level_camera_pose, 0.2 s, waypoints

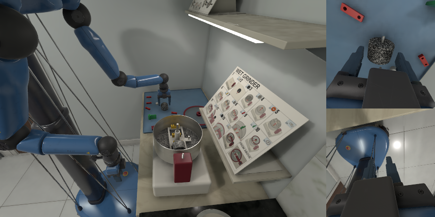R -237 683 386, 0 100 0, 8 0 -100, 26. L -15 695 1006, -1 100 0, -100 -1 -9, 73. Base. Camera 758, -2 59 80, 100 4 0
R441671347500600500508500400026 L496674502499600500400499491073 B500500500

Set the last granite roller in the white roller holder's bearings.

L496679502500600501400500491073
